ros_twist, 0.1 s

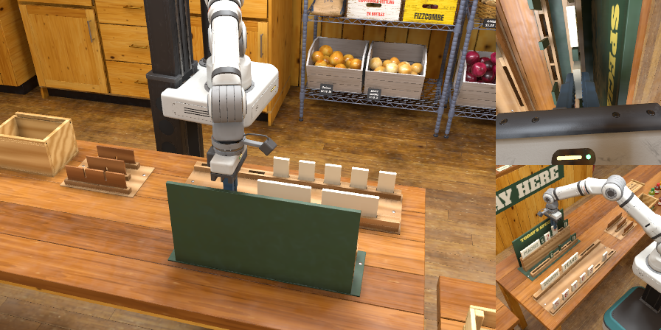R 335 -610 185, 0 0 -100, 11 -99 0, 9. Base. Camera 735 -1455 885, -32 77 -55, 93 38 -2

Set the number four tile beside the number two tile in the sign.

twist: {linear: {x: -0.005, y: 0.000, z: -0.051}, angular: {x: 0.00, y: 0.00, z: 0.00}}
gripper: {position: 0.000}
cmd_vel: {linear: {x: 0.000, y: 0.000}, angular: {z: 0.00}}
